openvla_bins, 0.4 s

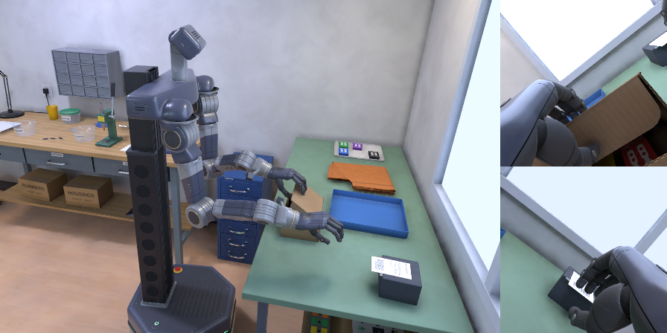R 264 229 1201, 61 74 27, 79 -53 -31, 26, tips 15 26 124, 21 67 125, 4 67 125, -12 68 121, -28 70 110. L 179 108 1447, 53 83 19, -80 41 43, 37, tips 15 -23 124, 21 -74 125, 4 -74 125, -12 -72 122, -28 -72 109. Base. Camera 816, 3 -91 -41

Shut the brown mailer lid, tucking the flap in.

128 128 128 128 128 128 69 128 128 128 128 128 128 128 128 128 128 128 128 128 128 128 122 137 134 127 130 125 60 127 128 128 127 128 128 128 127 128 128 128 128 128 127 128 128 128 128
